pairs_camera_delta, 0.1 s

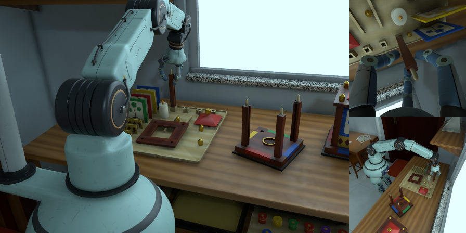R -12 -160 1446, -11 78 62, -39 -60 69, 36, tips 0 -26 147, 22 13 146, -22 13 147. Base. Camera 660, -6 -89 -45

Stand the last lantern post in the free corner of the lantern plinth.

position x=+2 y=+31 z=+16 rotation rx=+0.1 ry=+0.0 rz=-0.1 grip=+1 thumb thumb_x=+0 thumb_y=+0 thumb_z=+0 index index_x=+0 index_y=+0 index_z=+0 middle middle_x=+0 middle_y=+0 middle_z=+0 | base forward=+0 left=+0 turn_left=+0.0
